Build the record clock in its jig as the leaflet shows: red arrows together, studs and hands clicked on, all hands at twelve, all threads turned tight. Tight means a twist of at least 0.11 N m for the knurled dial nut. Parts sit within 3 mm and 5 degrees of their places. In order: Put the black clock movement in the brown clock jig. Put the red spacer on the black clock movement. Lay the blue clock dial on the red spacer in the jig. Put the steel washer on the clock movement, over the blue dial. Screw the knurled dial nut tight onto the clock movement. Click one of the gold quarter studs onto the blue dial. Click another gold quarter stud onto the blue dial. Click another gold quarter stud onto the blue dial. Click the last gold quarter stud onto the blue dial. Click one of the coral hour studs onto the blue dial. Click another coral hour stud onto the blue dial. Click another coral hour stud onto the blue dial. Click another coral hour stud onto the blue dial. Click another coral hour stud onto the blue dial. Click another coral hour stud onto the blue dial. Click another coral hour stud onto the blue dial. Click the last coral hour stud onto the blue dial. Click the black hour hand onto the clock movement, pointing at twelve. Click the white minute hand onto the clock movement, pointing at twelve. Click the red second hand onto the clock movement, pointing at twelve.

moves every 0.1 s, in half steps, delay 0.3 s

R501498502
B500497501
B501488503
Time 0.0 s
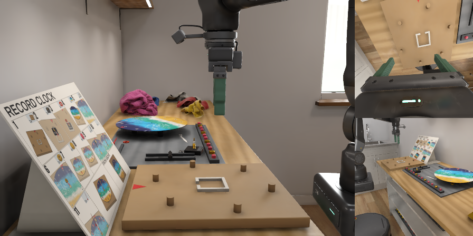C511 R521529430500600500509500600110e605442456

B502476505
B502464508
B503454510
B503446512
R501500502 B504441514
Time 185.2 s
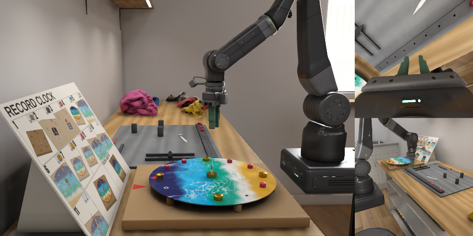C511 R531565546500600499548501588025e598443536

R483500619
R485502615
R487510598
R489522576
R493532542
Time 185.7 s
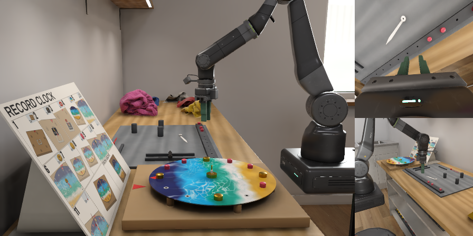C511 R526565579500600499548501588025e590445547

R497534513
R500520500
R502506499
hold
hold
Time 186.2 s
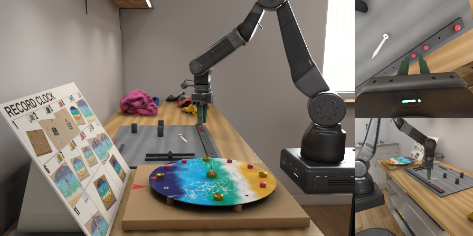C511 R524572592500600499548501588025e582450556

hold
hold
R502498496
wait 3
R502514499
R503528497
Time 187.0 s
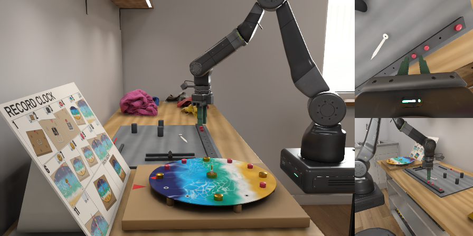C511 R524572592500600500548500588025e581450556

R503530497
R502522499
R502512499
hold
hold
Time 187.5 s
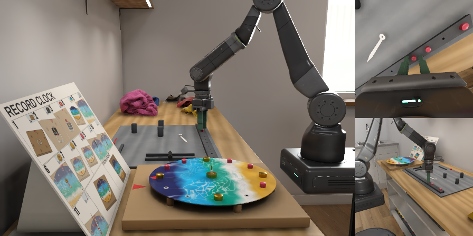C511 R524578592500600500548500588025e578452557

R502498499500500500483
hold
hold
hold
hold
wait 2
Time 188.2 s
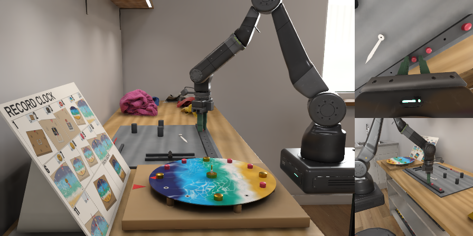C511 R524579592500600500548500588020e577453557

hold
R502478499500500500490
R502456496
R502434480
R504422458
R506434425
R508460398
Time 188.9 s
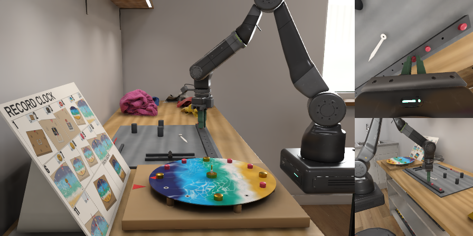C511 R524574592500600500548500588012e580451556

R506482384
R508494380
R508500380
R508500380
R508500380
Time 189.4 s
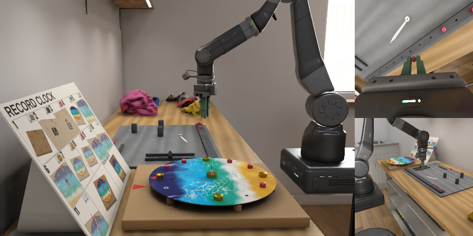C511 R526560570500600500548500588012e593444544

R507500378
R507502378
R508500380
R508500380
R508500380
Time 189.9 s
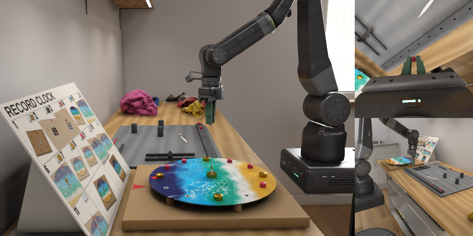C511 R528560537500600501548500588012e599442534

R505500380
R505500380
R508502380
R508500380
R505500380
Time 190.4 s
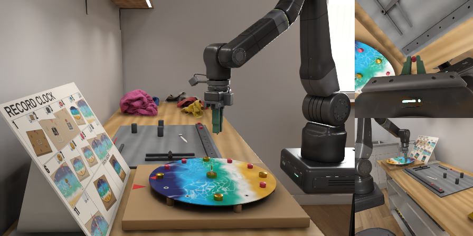C511 R530560500500600501548500588012e599444521

R505500380
R507502381
R507502381
R505500380
R505500380
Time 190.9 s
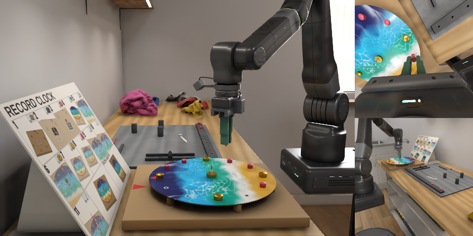C511 R532560467500600500548500588012e596449506

R507500381
R509500384
R508502393
R507506410
R503518446
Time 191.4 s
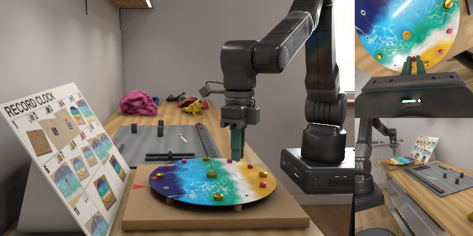C511 R533560437500600500548500588012e593456491

R501528482
R500520497
hold
hold
hold
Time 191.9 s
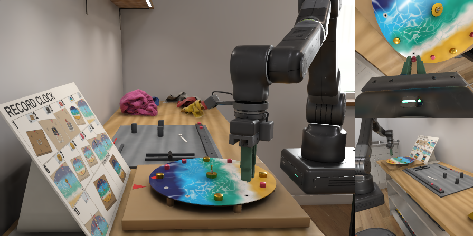C511 R535564417500600500548500588012e591465479

hold
hold
R502498506
hold
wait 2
R500514500
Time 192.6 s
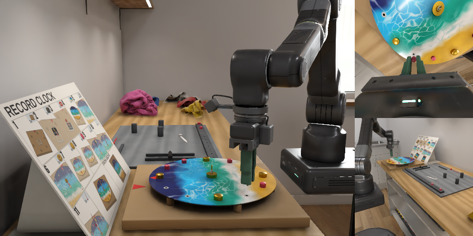C511 R535565417500600500548500588012e591465479

R500530500
R500530500
R501518502
R503508503
hold
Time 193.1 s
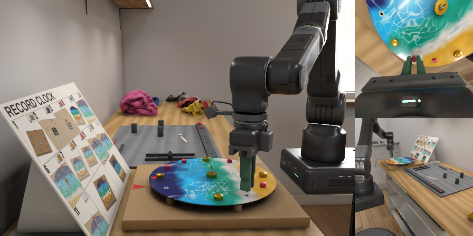C511 R535570417500600500548500588012e590467477

hold
hold
R501504502
R501510502
R501514502
R501518502
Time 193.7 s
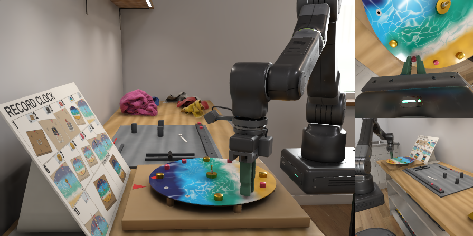C511 R535572417500600500548500588012e590467477

R501520502
R501516502
R501508502
R501500502502500499513
hold
hold
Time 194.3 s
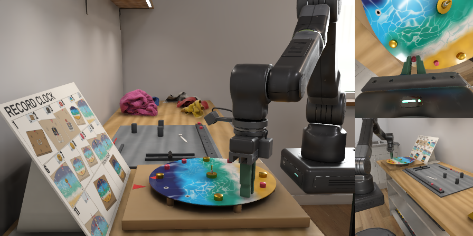C511 R535572417500600500548500588012e589468476

hold
hold
hold
hold
hold
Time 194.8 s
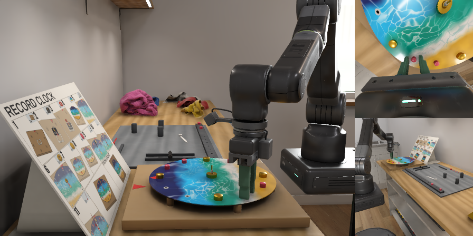C511 R535573417500600500548500588025e589468476

R501476504
R500458513
R499460547
R497474585
R495486612
R496494622
R494498626
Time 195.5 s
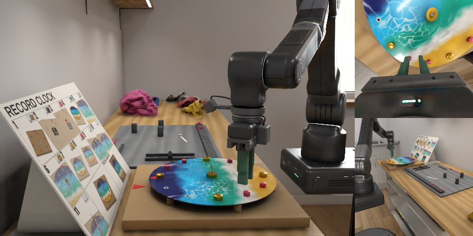C511 R534566424500600500548500588025e591464481

R494498626
R494498626
R496498625
R496500625
R494500626
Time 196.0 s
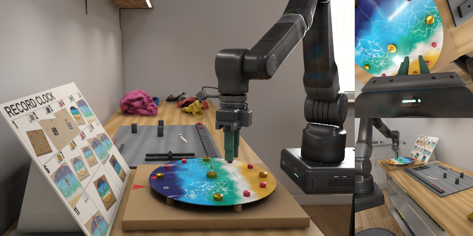C511 R532565458500600500548500588025e593452499

R494498626
R494498626
R494498626
R494500626
R494498626
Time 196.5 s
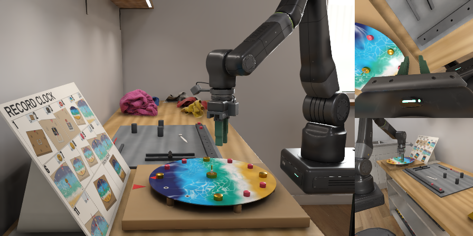C511 R530565492500600500548500588025e595446516

R494498626
R493498624
R491500626
R492500627
R494500626
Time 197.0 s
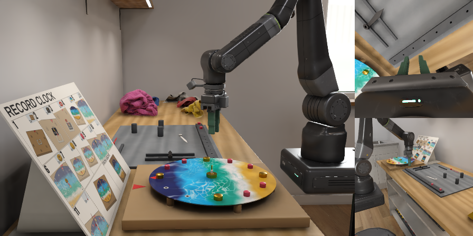C511 R529565527500600499548500588025e597443529

R493500624
R491498626
R491498626
R491500626
R493500624
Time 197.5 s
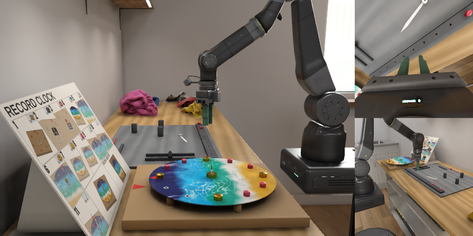C511 R526565565500600499548501588025e592445543

R493500622
R495508605
R494520582
R497532547
R498536517
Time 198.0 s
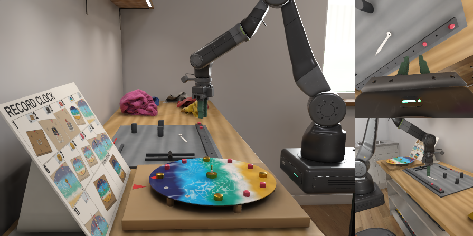C511 R525566597500600499548500588025e584449557

R500522503
hold
hold
hold
hold
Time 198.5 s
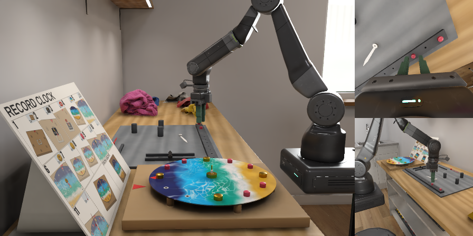C511 R524572604500600500548500588025e579452562

R502500496
R501500494
R502498496
hold
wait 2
R503514497
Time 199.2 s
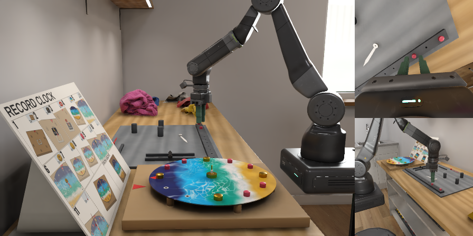C511 R524572603500600500548500588025e579452561

R503528497
R503530497
R503522497
R502510499
hold
hold
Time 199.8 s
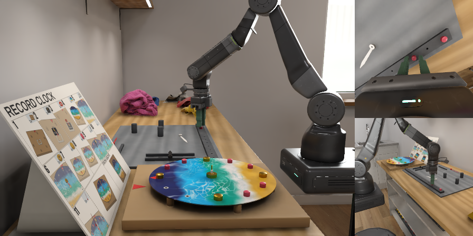C511 R524578603501600500548500588025e576454563

R502498499500500500483
hold
hold
hold
hold
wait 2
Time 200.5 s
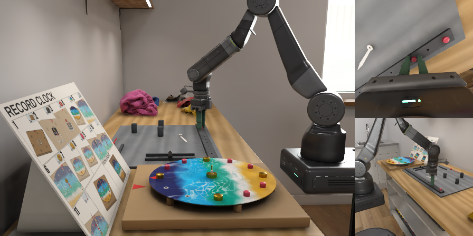C511 R524579603500600500548500588013e576455563

R503498500500500500490
hold
R502500499
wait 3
R503480497
R502456493
R499432480
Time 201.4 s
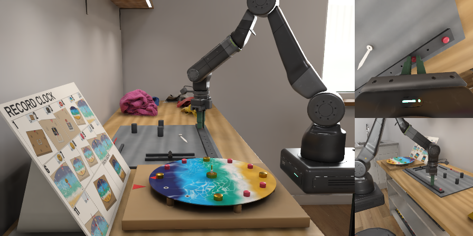C511 R524579603501600500548500588012e576455563

R497422461
R493436428
R489458398
R488480384
R488494381498500501500
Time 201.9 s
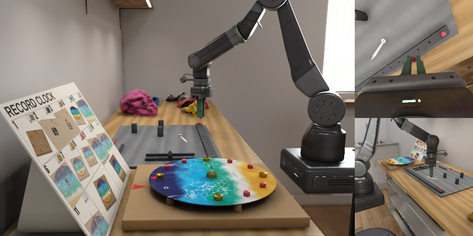C511 R523564597500600500548500588012e583450558

R488500381
R488498381
R488500381
R487500379
R485500380
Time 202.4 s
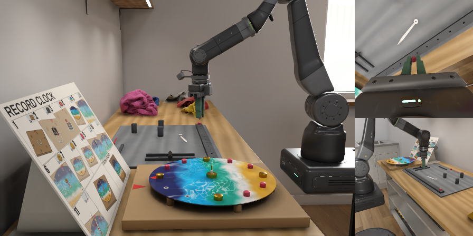C511 R520560565500600501548499588012e590445544

R485500380
R488500381
R488500381
R487500382
R485500380
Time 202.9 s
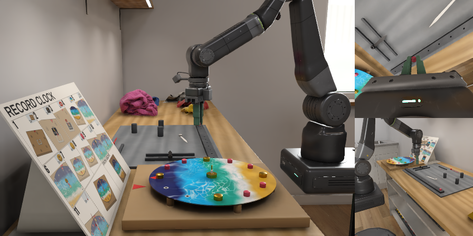C511 R516560529500600501548499588012e590446530

R485500380
R485500380
R487500382
R487500382
R487500382
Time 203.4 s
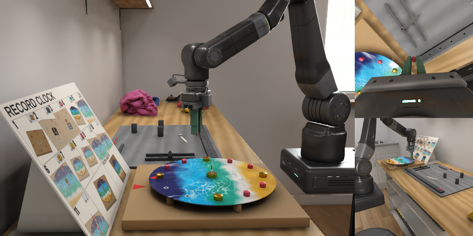C511 R512560496500600501548499588012e586450517

R487500382
R488500384
R488500384
R488498384
R488498384
